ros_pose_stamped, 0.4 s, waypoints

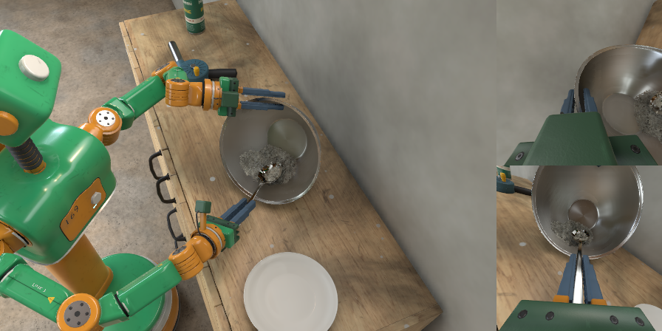R 443 183 57, 15 92 -35, 97 -6 25, 12. L 440 371 224, 87 46 -17, 13 -55 -83, 16. Camera 650 -280 878, -24 55 -80, 92 40 0
right_pose: {position: {x: 0.4435, y: 0.1827, z: 0.0572}, orientation: {x: -0.548, y: -0.613, z: -0.480, w: 0.306}}
right_gripper: {position: 0.0115}
left_pose: {position: {x: 0.4398, y: 0.3709, z: 0.2238}, orientation: {x: -0.739, y: 0.194, z: -0.477, w: 0.434}}
left_gripper: {position: 0.0160}

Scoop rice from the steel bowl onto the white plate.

right_pose: {position: {x: 0.4629, y: 0.1881, z: 0.0543}, orientation: {x: -0.479, y: -0.677, z: -0.521, w: 0.204}}
right_gripper: {position: 0.0078}
left_pose: {position: {x: 0.4395, y: 0.3705, z: 0.2248}, orientation: {x: -0.738, y: 0.193, z: -0.479, w: 0.434}}
left_gripper: {position: 0.0003}
